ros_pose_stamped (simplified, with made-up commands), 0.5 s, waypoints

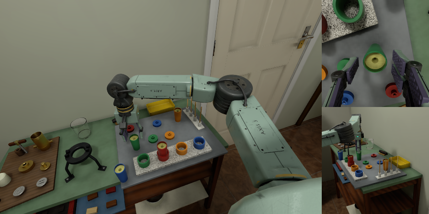R 651 367 102, 0 0 -100, 0 100 0, 57. Base. Camera 184 201 596, 80 6 -60, 1 -100 -8
pose: {position: {x: 0.6506, y: 0.3670, z: 0.1020}, orientation: {x: 0.002, y: 1.000, z: -0.002, w: 0.000}}
gripper: {position: 0.0575}
base: {forward: 0.0000, left: 0.0000, turn_left: 0.000}

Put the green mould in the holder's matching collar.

pose: {position: {x: 0.6512, y: 0.3674, z: 0.0793}, orientation: {x: 0.002, y: 1.000, z: -0.001, w: 0.001}}
base: {forward: -0.0001, left: 0.0000, turn_left: 0.000}
